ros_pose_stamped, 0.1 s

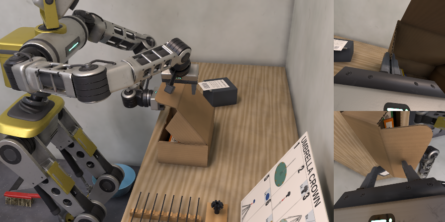R 482 -11 234, -3 53 -85, -100 -5 1, 67. L 466 141 122, 100 8 6, 8 -100 3, 2. Base. Camera 695 -1247 858, -18 85 -49, 98 20 -1
right_pose: {position: {x: 0.4815, y: -0.0114, z: 0.2336}, orientation: {x: -0.695, y: 0.664, z: 0.201, w: 0.188}}
right_gripper: {position: 0.0673}
left_pose: {position: {x: 0.4660, y: 0.1412, z: 0.1223}, orientation: {x: -0.686, y: -0.039, z: -0.726, w: 0.018}}
left_gripper: {position: 0.0022}
base: {forward: 0.0000, left: 0.0000, turn_left: 0.000}

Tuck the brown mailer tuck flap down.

right_pose: {position: {x: 0.4789, y: -0.0113, z: 0.1987}, orientation: {x: -0.694, y: 0.665, z: 0.198, w: 0.189}}
right_gripper: {position: 0.0616}
left_pose: {position: {x: 0.4671, y: 0.1401, z: 0.1242}, orientation: {x: -0.691, y: -0.037, z: -0.722, w: 0.020}}
left_gripper: {position: 0.0002}
base: {forward: 0.0002, left: 0.0000, turn_left: 0.000}
